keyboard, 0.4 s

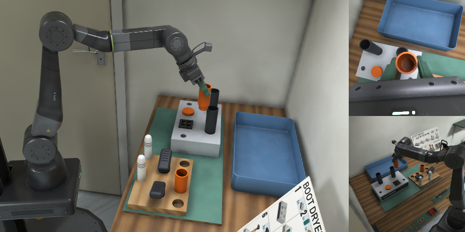R 141 591 1079, 55 83 9, 16 0 -99, 43. Base. Camera 1673, 3 55 83, 100 -5 0

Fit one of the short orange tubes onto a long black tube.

> d36 r20 w101 q9 x8
